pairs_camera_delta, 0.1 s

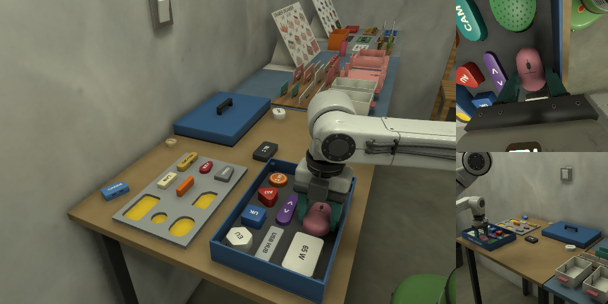R 182 133 638, 5 85 52, 88 21 -43, 53. Base. Camera 488, -5 -85 -52

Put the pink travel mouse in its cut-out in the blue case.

position x=+0 y=+0 z=+0 grip=+15
